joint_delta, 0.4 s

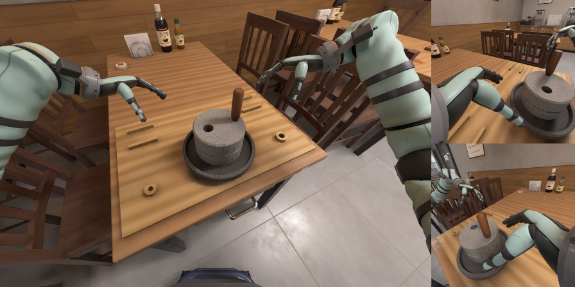R joints 81 52 -20 73 147 -106 46, 606 -151 229, -53 55 -65, 73 68 -2, 81, tips 12 -11 103, 18 87 105, 4 90 106. L joints 62 64 -12 107 115 -81 68, 579 162 203, -18 -67 -72, -97 26 0, 81, tips 13 11 103, 18 -89 104, 4 -90 105. Torso joints 93. Base. Head 0 31. Camera 264 0 442, 62 0 -78, 0 -100 0

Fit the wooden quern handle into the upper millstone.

done
